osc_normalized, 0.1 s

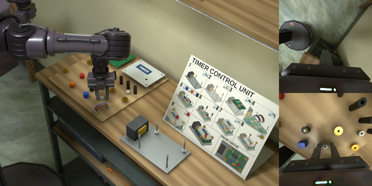R 396 -251 24, 0 1 -100, 62 -79 0, 31. L 454 251 137, 0 -1 -100, 96 29 0, 0. Base. Camera -636 -1239 1307, 59 45 -66, 61 -80 0

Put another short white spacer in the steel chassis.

[0.000, 0.000, 0.000, 0.000, 0.000, 0.000, 1.00, 0.000, 0.000, 0.000, 0.000, 0.000, 0.000, 1.00, 0.000, 0.000, 0.000]
